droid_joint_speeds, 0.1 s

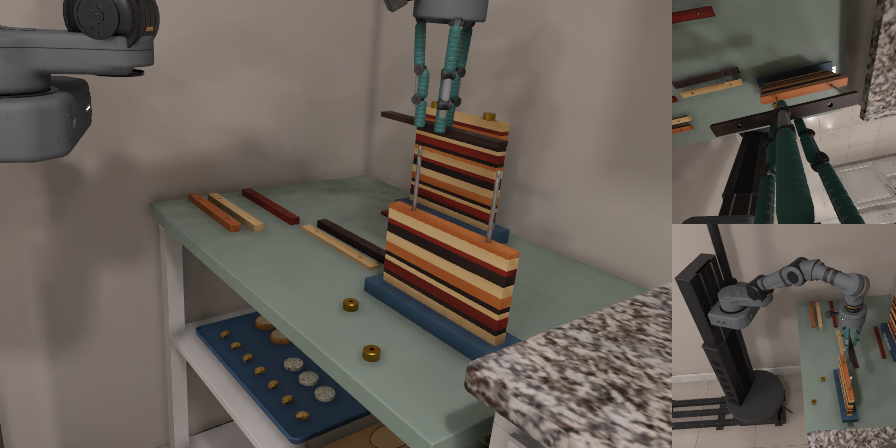R joints -8 25 49 46 -33 104 -101, 666 -113 299, -1 0 -100, 79 -62 -1, 32. Torso joints 839. Base. Camera 312 -924 442, 24 91 -34, 97 -23 5

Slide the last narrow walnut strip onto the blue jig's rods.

[0.73, -0.64, 0.35, -0.73, -0.24, 0.52, -0.30, 0.81, 0.000, 0.000, 0.000, 0.00]
